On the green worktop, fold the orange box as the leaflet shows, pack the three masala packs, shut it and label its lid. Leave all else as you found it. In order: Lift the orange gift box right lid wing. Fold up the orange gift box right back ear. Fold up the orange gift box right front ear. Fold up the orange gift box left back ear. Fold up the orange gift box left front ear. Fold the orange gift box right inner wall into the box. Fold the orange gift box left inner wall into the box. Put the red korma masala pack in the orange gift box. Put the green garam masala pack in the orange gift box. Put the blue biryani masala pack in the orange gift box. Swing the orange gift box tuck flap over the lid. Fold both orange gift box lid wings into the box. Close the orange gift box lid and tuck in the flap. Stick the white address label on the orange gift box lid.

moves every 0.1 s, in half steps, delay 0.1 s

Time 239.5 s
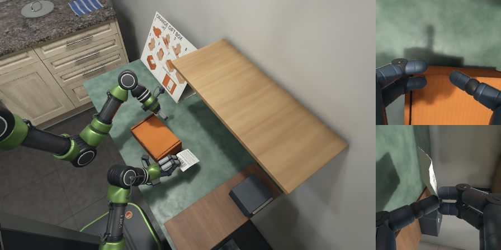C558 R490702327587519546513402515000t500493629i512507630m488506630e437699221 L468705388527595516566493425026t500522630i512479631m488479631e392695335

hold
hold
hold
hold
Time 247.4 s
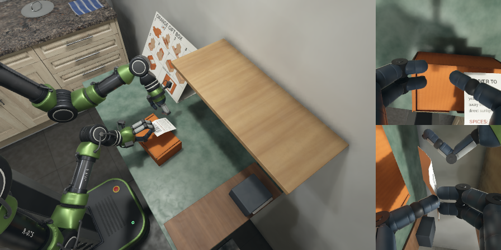C558 R465690359588516545512402513000t500493629i512506630m488506630e406673251 L469699389506600501567497426026t500522630i512479631m488479631e376669371

R499500498
R499508498
R498524496
R495538493498502501500
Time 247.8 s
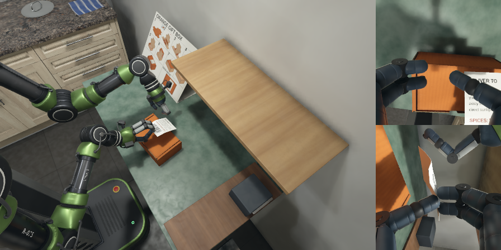C558 R465691359588517545512402513000t500493629i512506630m488506630e406673251 L469699389506600501567496426026t500522630i512479631m488479631e376669371

R492544492496500502500
R489540489494500507500 L503504486
R486534487487500514500 L510512461
R483528485483500520500 L517518437
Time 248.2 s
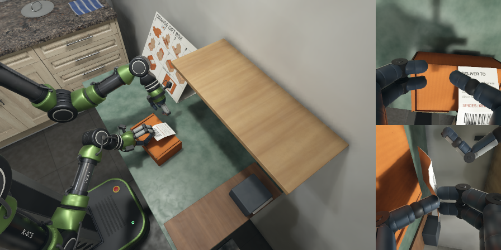C558 R464699358587520545514402515000t500493629i512506630m488506630e406673250 L469699388506600501567496426026t500522630i512479631m488479631e376669370

R484524487478500525500 L520520424
R486524488477500527500 L521522422
R489526489477500527500 L520522424
R491522495481500521500 L516518439
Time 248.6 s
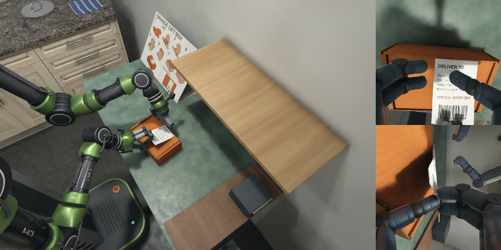C558 R461704356583538541528408528000t500493629i512506630m488506630e406674252 L473703375506600501567497426026t500522630i512479631m488479631e376669367

R494512496488500514500 L509510464
hold
hold
hold
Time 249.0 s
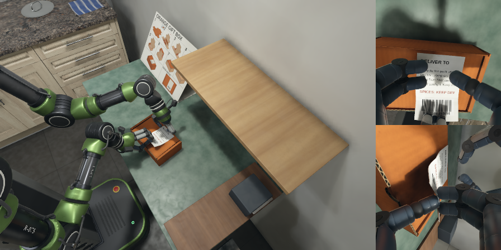C558 R461706355580547538535413534000t500493629i512506630m488506630e406674255 L475705369506600501567497426026t500522630i512479631m488479631e377669365

L497498499
hold
R496500500 L497506499
R490500502 L497518497
R488500503 L494530496
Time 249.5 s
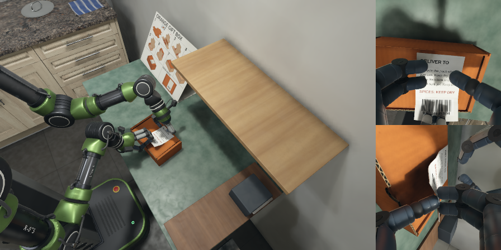C558 R460706355580547538535413534000t500493629i512506630m488506630e406674255 L475705369506600501567496426026t500522630i512479631m488479631e377669365

L494534496
L494534496
L496532495
R497498499 L497526497
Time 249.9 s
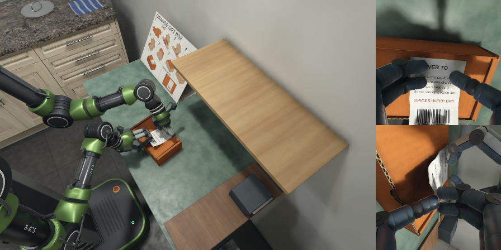C558 R459706356580547538535413534000t500493629i512506630m488506630e406674256 L474711368506600501567497426026t500522630i512479631m488479631e375670364

hold
hold
L496510500m500500501
hold
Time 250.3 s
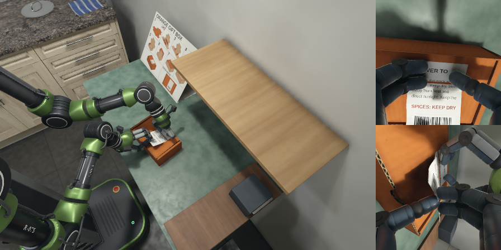C558 R459706356580547538535413534000t500493629i512506630m488506630e406674256 L474713368507600501567496426025t500522629i512479630m488479630e375670364

hold
R499496498t500502499i500498498m500498499 Lt500501501
R499492498t500501500i500499500m500499500 Li500499501
R499492498t500498500i500502500m500502500 Lm500500502
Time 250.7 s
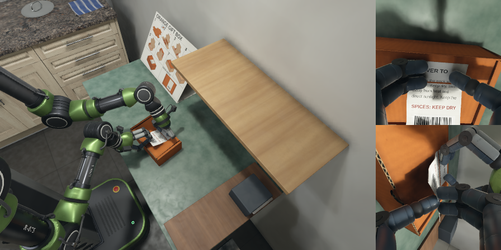C558 R459706356580547538535413534000t500493629i512506630m488506630e406674256 L474713368507600501567496426025t500522629i512479630m488479630e375670364

Rt500497500i500503500m500503500
Rt500496500i500504500m500504500
R497498499t500492499i500508500m500509500 Lt500501502
Rt500491499i500507501 Lm500499502
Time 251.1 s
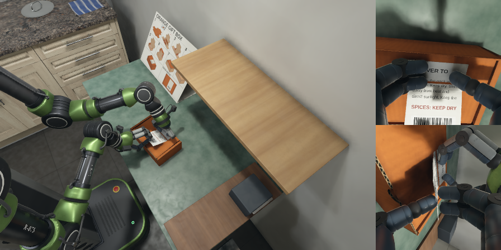C558 R459705356580547538535413534002t500489630i512509630m488509631e406674256 L474713368507600501567496426025t500522629i512479630m488479630e375670364

Rt500492499i500506501
Rt500495499 Li500499501
hold
Lm500499502
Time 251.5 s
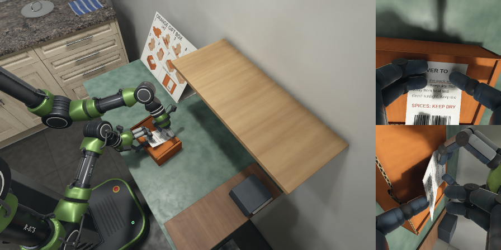C558 R459705356580547538535413534019t500479629i512516630m488516631e406674256 L474713368507600501567496426025t500522629i512479631m488479630e375670364

Rt500501500
Rt500503500
Lt500502502
Rt500503500
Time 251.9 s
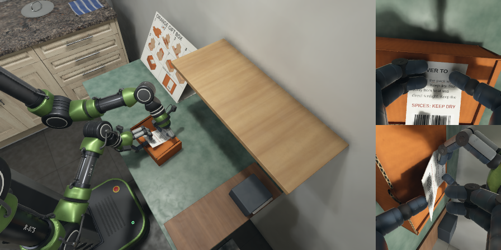C558 R459705356580547538535413534020t500479629i512516631m488516631e406674256 L474713368507600501567496426025t500522629i512479631m488479630e375670364

Rt500503500
hold
hold
hold
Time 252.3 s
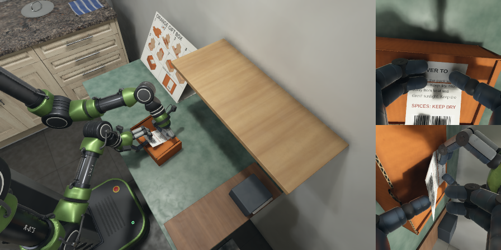C558 R459705356580547538535413534017t500482629i512516631m488516631e406674256 L474713368507600501567496426025t500522630i512479631m488479631e375670364

hold
Lt500503501
Lm500498502
hold
Li500498501
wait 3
R497500499
R495500498t500499500
